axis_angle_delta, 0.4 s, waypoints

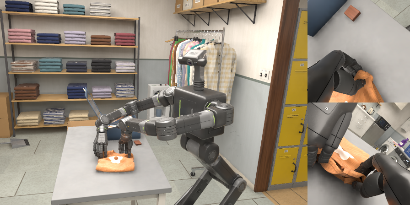R 517 -192 19, 9 28 -95, 40 87 30, 4, tips 16 36 124, 25 54 126, 3 57 126, -13 50 122, -28 52 109. L 386 -136 17, 10 30 -95, 32 90 31, 6, tips 16 -36 124, 22 -57 125, 4 -58 125, -13 -53 122, -27 -52 109. Base. Camera 982 1107 713, -50 -83 -26, -86 51 4

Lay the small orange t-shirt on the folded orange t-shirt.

right position: 0.1 0.2 0.8; rotation: -0.90 0.43 -0.02 1.2; gripper: 0.0; thumb: 0.2 2.9 -1.2; index: -0.5 -1.7 -0.7; middle: 0.1 -0.9 -0.4; ring: 0.0 -0.1 0.0; little: 0.1 -0.1 0.0
left position: 0.1 0.3 0.9; rotation: -0.73 0.34 0.59 0.9; gripper: 0.0; thumb: 0.3 -2.6 -1.1; index: -0.2 1.5 -0.6; middle: 0.0 0.9 -0.4; ring: 0.0 0.2 0.0; little: 0.0 0.0 0.0
base: 0.0 0.0 0.0
